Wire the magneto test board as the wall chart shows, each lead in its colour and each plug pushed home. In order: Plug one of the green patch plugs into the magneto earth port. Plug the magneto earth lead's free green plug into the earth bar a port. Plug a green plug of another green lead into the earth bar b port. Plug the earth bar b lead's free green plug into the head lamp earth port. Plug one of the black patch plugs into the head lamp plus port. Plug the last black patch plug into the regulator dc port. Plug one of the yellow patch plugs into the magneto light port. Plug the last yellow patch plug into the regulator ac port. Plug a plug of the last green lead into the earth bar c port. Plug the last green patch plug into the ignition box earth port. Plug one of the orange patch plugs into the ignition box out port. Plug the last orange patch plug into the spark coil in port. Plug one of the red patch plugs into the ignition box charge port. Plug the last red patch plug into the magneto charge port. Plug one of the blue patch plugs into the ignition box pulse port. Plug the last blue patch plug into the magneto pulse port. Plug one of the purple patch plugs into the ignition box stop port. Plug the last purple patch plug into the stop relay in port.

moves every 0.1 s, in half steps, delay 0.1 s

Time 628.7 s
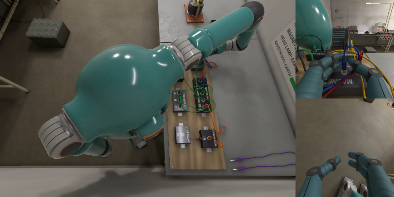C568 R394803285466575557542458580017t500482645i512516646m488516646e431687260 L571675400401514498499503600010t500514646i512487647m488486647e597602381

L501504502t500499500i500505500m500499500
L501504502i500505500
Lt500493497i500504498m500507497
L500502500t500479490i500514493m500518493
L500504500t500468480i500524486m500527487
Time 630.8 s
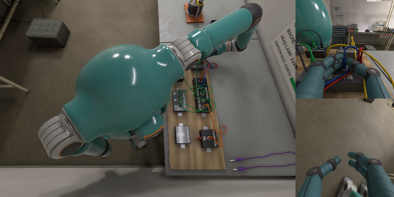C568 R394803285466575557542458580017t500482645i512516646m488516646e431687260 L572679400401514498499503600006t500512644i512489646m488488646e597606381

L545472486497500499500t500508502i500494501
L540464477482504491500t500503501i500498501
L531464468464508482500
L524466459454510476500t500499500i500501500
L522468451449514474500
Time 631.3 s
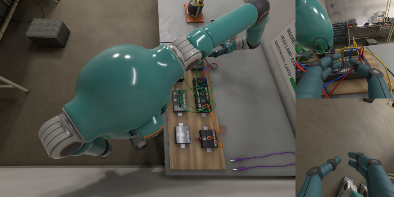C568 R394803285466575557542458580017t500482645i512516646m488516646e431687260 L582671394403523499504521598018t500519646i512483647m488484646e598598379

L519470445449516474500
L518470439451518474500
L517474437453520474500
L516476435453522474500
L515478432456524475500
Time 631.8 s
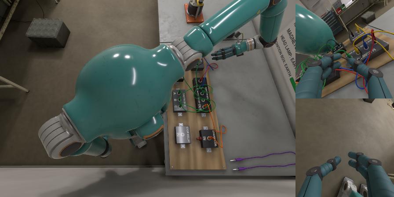C568 R394803285466575557542458580017t500482645i512516646m488516646e431687260 L587664378411545499529559576017t500518646i512484647m488483646e595578375

L516480429456526475500e476452497
L515482427459528476500
L514484426461528477500
L515484423463530476500
L515486423466532477500
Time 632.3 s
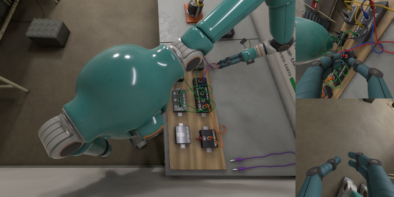C568 R394803285466575557542458580017t500482645i512516646m488516646e431687260 L592659356425566499562571533017t500518646i512484647m488483646e588564373

L513488419466534477500
L514490417466532477500
L514492417469534478500
L514494417473534478500
L513496415474536480500
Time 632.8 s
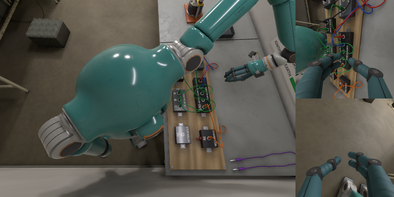C568 R394803285466575557542458580017t500482645i512516646m488516646e431687260 L596656334440580499580559489017t500518646i512484647m488483646e587563374

L512496413476536479500
L514498412476536479500
L515500411478538480500
L514504410480538479500
L514504408483538480500
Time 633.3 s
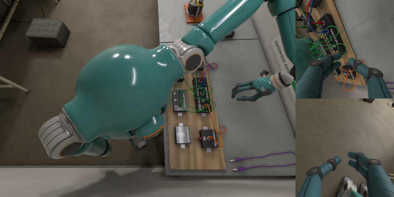C568 R394803285466575557542458580017t500482645i512516646m488516646e431687260 L600656309457590499578537450017t500518646i512484647m488483646e595574372

L512506409485538479500
L512510409486538480500
L513512406486540480500
L514514405487540480500
L513516406492540479500
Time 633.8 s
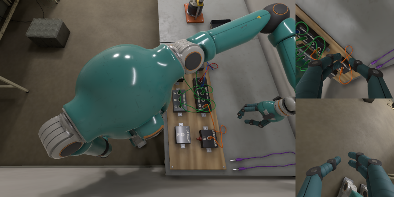C568 R394803285466575557542458580017t500482645i512516646m488516646e431687260 L603659284475597499559515420017t500518646i512484647m488483646e608598359

L513520406493538481500
L513526406493538481500e517550410
L513530410494538480500e509538412
L511538411496538479500
L512546413497538481500
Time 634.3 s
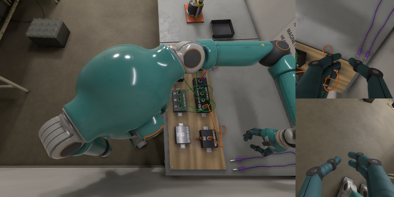C568 R394803285466575557542458580017t500482645i512516646m488516646e431687260 L607665261491600500531503405017t500518646i512484647m488483646e612610339

L511556425499530485500
L510560441499520489500
L506558463
L503552480
L501534493
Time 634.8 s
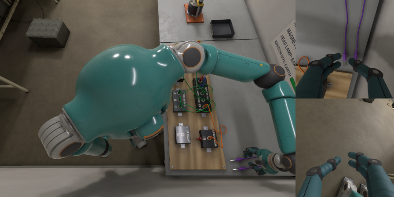C568 R394803285466575557542458580017t500482645i512516646m488516646e431687260 L609681245500600500512500401017t500518646i512484647m488483646e609621320

hold
L500500500
hold
L498504501
L493528504
L488554506500498500500
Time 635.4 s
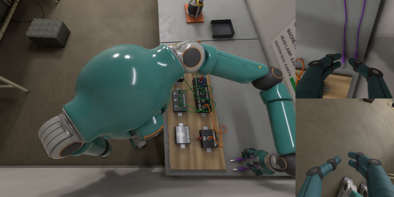C568 R394803285466575557542458580017t500482645i512516646m488516646e431687260 L609684245500600500512500401017t500518646i512484647m488483646e609623320

L491552505
L498532501
L500518500
L500512500
hold
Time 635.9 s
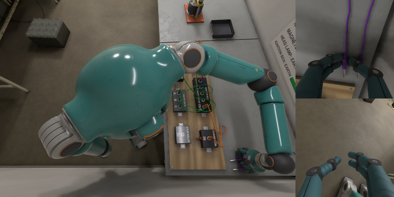C568 R394803285466575557542458580017t500482645i512516646m488516646e431687260 L607693245500600500513500401016t500517646i512484647m488483646e608627320

Lt500496500i500505500m500504500
L498512501t500495500
L499516503t500495500i500505500m500505500
Lt500495500i500505500m500505500
Lt500495500i500505500
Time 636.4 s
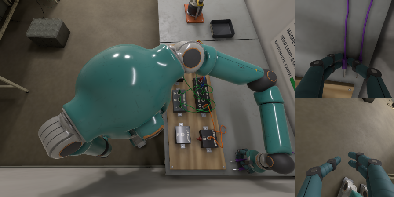C568 R394803285466575557542458580017t500482645i512516646m488516646e431687260 L607693245501600499513499401010t500515646i512488647m488487646e608627320

Lt500499500i500505500m500499500
Lt500494497i500504498m500504498
Lt500485493i500510495m500511495
Lt500476487i500516492m500518492
Lt500476488i500517492
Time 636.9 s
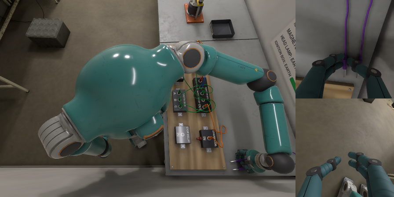C568 R393803285466575557542458580017t500482645i512516646m488516646e431687260 L607693245500600498513498401006t500513645i512491646m488489646e608627320

L498508505t500480490i500514493m500515494
L500500504t500482492i500513495m500513495
L500488504501498502500t500483492i500511495m500512495
L500472504502494504500t500484493m500511495
L501450506501490506500i500511495m500511495
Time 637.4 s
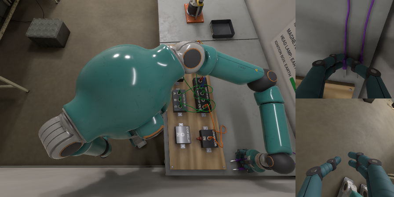C568 R394803285466575557542458580017t500482645i512516646m488516646e431687260 L607692245499600499514500401004t500512645i512491646m488489646e608626321

L502438513500484509500t500485494m500511496
L507428530501478511500t500486494i500510496
L508424552503472514500
L510428571504470516500
L512438586505468518500
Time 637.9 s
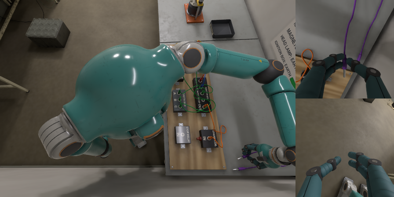C568 R394803285466575557542458580017t500482645i512516646m488516646e431687260 L609673254490599500533503406005t500512645i512491646m488489646e611617331

L512450595505468518500m500511496
L512456599506470517500e494444593
L512462602508472516500
L511466605508472516500
L511472605508472516500
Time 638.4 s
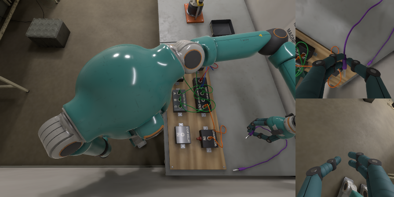C568 R394803285466575557542458580017t500482645i512516646m488516646e430686260 L612660280475597500557515419005t500512645i512491646m488489647e609602356

L513472608508472516500
L510474607511472517500
L509476605511472517500
L510478607513470516500
L509478605513470516500
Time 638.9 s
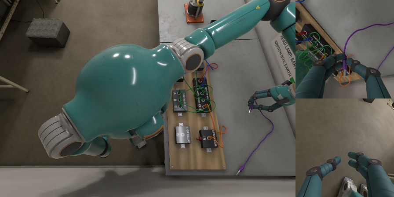C568 R394803285466575557542458580017t500482645i512516646m488516646e430686260 L614653309461592499573531439005t500512645i512491646m488489647e597577371

L508480604515470517500
L507480602516470519500
L504482601519470520500
L504484599522470520500e488490508
Re507502501 L501484594524468521500e495504512
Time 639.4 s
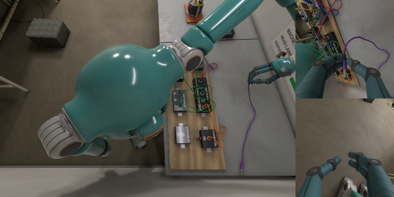C568 R394803285466575557542458580017t500482645i512516646m488516646e430686260 L616648337446584499580551468005t500512645i512491646m488489647e590565373

L498486589525466523500
L494488581531464525500
L492488572533464526500
L484490557537464528500
L478492545542464530500
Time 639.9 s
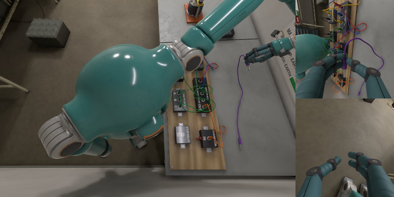C568 R394803285466575557542458580017t500482645i512516646m488516646e431687260 L614644359429570499570571510005t500512645i512491646m488489647e591569374

L472494523547464530500
L466496504546466528500
L460498482546470528500
L456502466546474528500
L450504451546476528500
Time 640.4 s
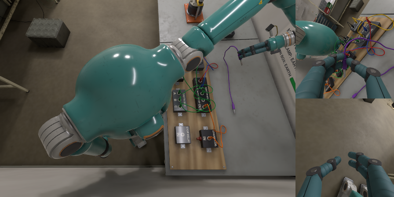C568 R394803285466575557542458580017t500482645i512516646m488516646e431687260 L605642361412548500539571559005t500512645i512491646m488489647e594573373

L449506443545480526500
L448508437544482525500
L447510431541484524500
L447514426540488520500
L446516424540490520500
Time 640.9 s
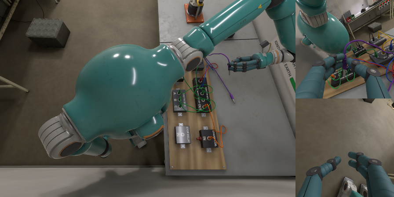C568 R394803285466575557542458580017t500482645i512516646m488516646e431687260 L590643345404526500513546588005t500512645i512491646m488489647e597580373

L446520424540490522500
L447528426540490522500
L450540433540492520500
L457550443536496518500
L467562461526498511500
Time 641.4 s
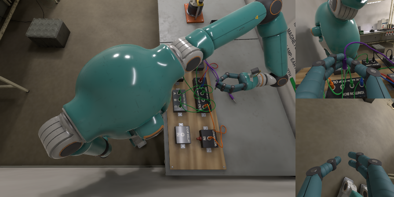C568 R394803285466575557542458580017t500482645i512516646m488516646e431687260 L576651326400507500501512599005t500512645i512491646m488489647e603599371

L476568479514498506500
L486560494
L493548499
L496526502
hold
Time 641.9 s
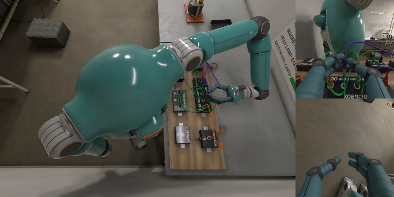C568 R394803285466575557542458580017t500482645i512516646m488516646e431687260 L571666321400502500500502600005t500512645i512491646m488489647e604612369

L500500500
hold
L501502497
L504508491
L507516483498498501500
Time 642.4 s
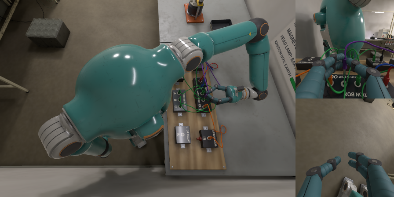C568 R394803285466575557542458580017t500482645i512516646m488516646e431687260 L571666321400503500500502600005t500512645i512491646m488489647e604612369

L506524486
L503526496
L502518508504500498500
L505508515508500498500
L508502516515500499500
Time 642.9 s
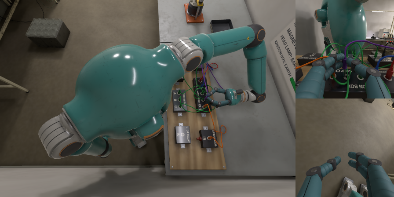C568 R394803285466575557542458580017t500482645i512516646m488516646e431687260 L572671320400503499499502600005t500512645i512491646m488489647e604618367

L508502516521500501500
L510502515523500502500
L510502515522500500500
L511500517518500500500
L509500518516498501500
